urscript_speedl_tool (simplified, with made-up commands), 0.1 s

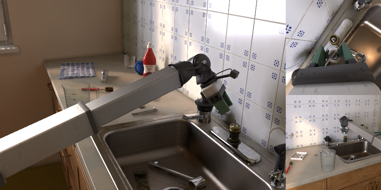R 300 451 1032, 56 80 -24, -40 0 -92, 47. Camera 603, 0 36 93, 100 0 0

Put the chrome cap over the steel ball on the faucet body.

speedl(in_tool([0.009, 0.005, 0.003, 0.00, 0.00, 0.00]), a=5)
rq_move(149)
